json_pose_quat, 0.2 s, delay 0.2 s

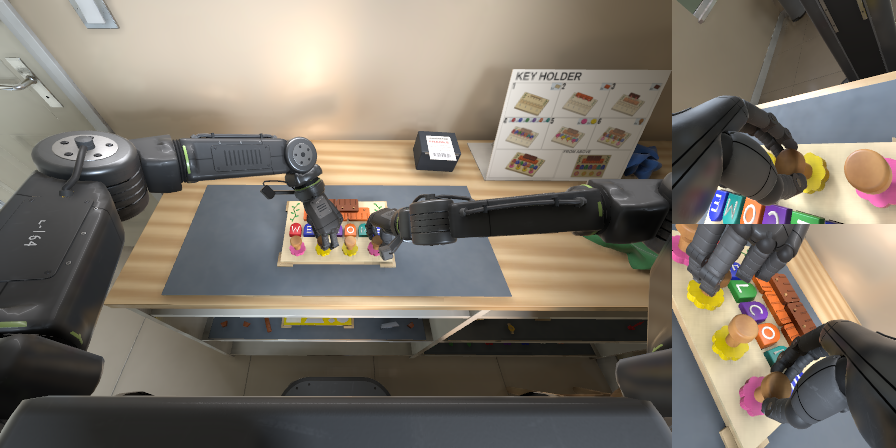R 444 -98 68, -1 0 -100, 88 47 -1, 21, tips 12 23 105, 20 56 105, 6 56 105, -8 34 48, -18 35 43. L 444 32 68, 0 0 -100, 79 62 0, 21, tips 13 -23 104, 20 -55 105, 6 -57 105, -8 -35 48, -18 -35 43. Base. Head 0 54. Camera 128 0 570, 59 0 -81, 0 -100 0
{"right": {"position": [0.444, -0.098, 0.068], "rotation": [0.003, -0.515, -0.857, 0.005], "gripper": 0.021, "thumb": [0.012, 0.023, 0.105], "index": [0.020, 0.056, 0.105], "middle": [0.006, 0.056, 0.105], "ring": [-0.008, 0.034, 0.048], "little": [-0.018, 0.035, 0.043]}, "left": {"position": [0.444, 0.032, 0.068], "rotation": [0.000, -0.438, -0.899, -0.001], "gripper": 0.021, "thumb": [0.013, -0.023, 0.104], "index": [0.020, -0.055, 0.105], "middle": [0.006, -0.057, 0.105], "ring": [-0.008, -0.035, 0.048], "little": [-0.018, -0.035, 0.043]}, "base": [0.000, 0.000, 0.000], "head": [0.001, 0.941]}

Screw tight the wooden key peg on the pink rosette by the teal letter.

{"right": {"position": [0.445, -0.098, 0.069], "rotation": [0.000, -0.580, -0.814, 0.000], "gripper": 0.006, "thumb": [0.015, 0.036, 0.101], "index": [0.019, 0.047, 0.103], "middle": [0.005, 0.051, 0.103], "little": [-0.018, 0.035, 0.044]}, "left": {"position": [0.444, 0.031, 0.068], "rotation": [0.003, -0.502, -0.865, -0.001], "gripper": 0.006, "thumb": [0.013, -0.035, 0.101], "index": [0.019, -0.048, 0.103], "middle": [0.005, -0.050, 0.102], "ring": [-0.009, -0.035, 0.047]}, "base": [0.000, 0.000, -0.001]}
